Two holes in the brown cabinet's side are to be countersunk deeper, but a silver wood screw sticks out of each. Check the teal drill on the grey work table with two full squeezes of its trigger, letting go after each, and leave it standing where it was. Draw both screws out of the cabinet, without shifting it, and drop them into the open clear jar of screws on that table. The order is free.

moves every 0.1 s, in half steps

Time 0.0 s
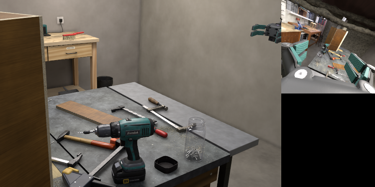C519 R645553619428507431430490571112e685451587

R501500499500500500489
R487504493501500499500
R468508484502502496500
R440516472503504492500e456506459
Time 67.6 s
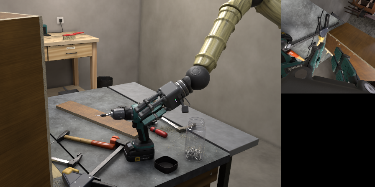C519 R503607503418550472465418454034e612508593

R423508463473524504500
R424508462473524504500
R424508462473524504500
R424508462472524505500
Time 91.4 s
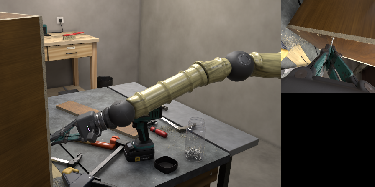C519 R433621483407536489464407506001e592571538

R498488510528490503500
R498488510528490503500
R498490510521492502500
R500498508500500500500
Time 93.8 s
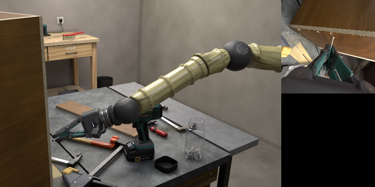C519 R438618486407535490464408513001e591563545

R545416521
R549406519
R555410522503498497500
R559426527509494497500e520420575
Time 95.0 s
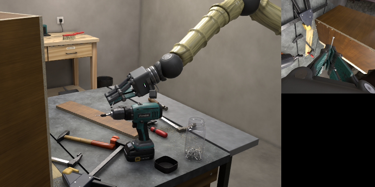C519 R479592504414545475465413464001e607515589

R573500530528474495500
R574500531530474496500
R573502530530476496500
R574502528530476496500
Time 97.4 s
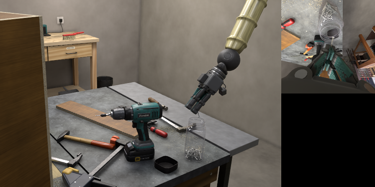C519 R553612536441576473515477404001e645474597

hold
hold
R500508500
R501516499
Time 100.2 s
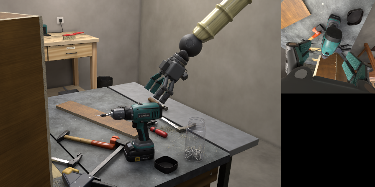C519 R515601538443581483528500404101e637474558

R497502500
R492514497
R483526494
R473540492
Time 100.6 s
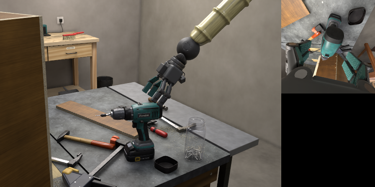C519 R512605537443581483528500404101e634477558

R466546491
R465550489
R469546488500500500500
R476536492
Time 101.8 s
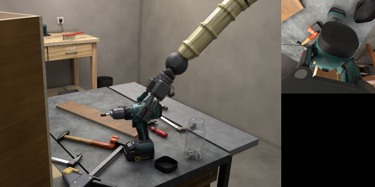C519 R503618535444581483528500404062e622489557

R501500501500500500460
R500500500500500500460
R500500500501500501490
R500500500501500501490
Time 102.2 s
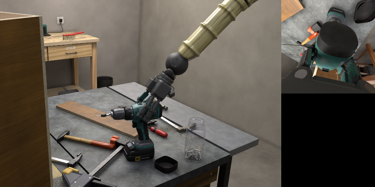C519 R503618534444581483528500404061e622489557

R499500501500500500490
hold
hold
hold
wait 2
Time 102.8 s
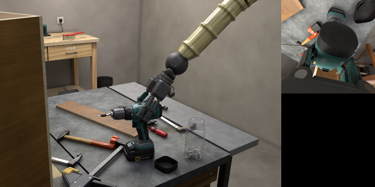C519 R503618535444581483528500404061e622489557

R500480500e510490482
R499462496e518480472
R494442473e522478454
R493438449e523482440
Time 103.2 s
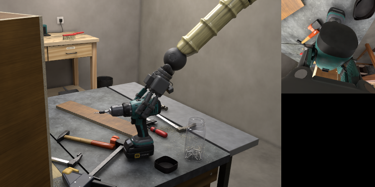C519 R502612532445582483528499404061e624487551

R492448428501502504500e513496427
R485470420e506508422
R482488418500502503500
R482494420
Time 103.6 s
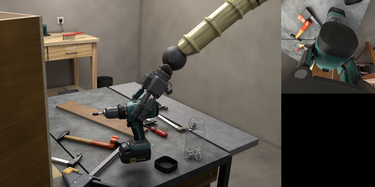C519 R497609514444581484527500404061e626489534

R485490420
R489490425
R491496439500502503500
R495502460
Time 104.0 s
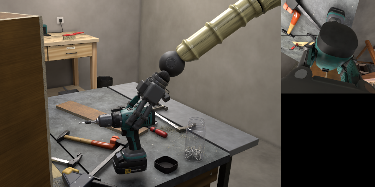C519 R494610499443581485526500403061e626495519

R499510482500500500500
R502510493
R504514499
R506514500
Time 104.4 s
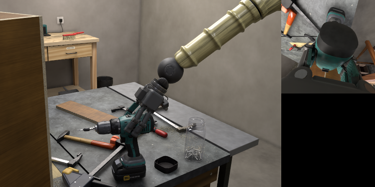C519 R493615497444581485526500403061e624499517

R506512500
R506508500
R506500500
hold
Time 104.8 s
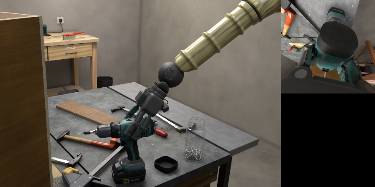C519 R493617497443581485526500403061e623500518

hold
hold
R501504499500500500540
hold
hold
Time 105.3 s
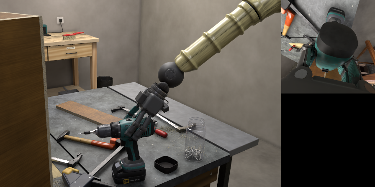C519 R494618497443581485526500403074e622500518

hold
hold
hold
R507492502
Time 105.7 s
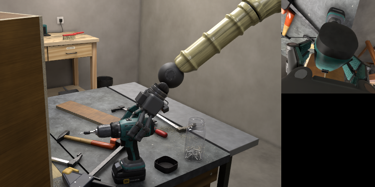C519 R494618497443581485526500403101e622501518

R514476503
R523456506
R534434509
R539422512e552442497
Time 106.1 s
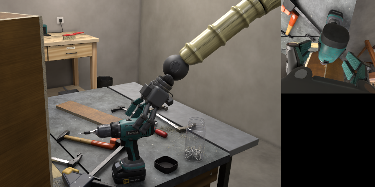C519 R498609499443581485526500403101e628493519

R541414516
R538418519
R532424519
R527438516
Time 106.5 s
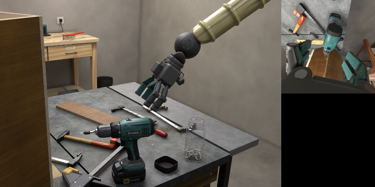C519 R507592503443580484526500403101e640480521

R518454510
R511476506
R504490502
hold
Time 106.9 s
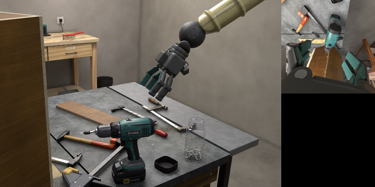C519 R510585504443581485526500403101e644476521

hold
hold
hold
hold
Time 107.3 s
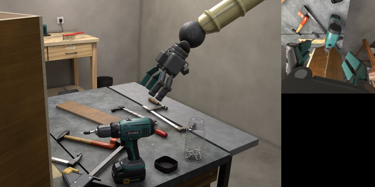C519 R509585504443581485526500403101e644476521

hold
hold
hold
hold
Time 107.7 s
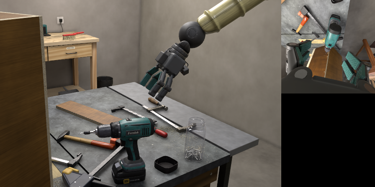C519 R509585504443581485526500403101e644476521

done
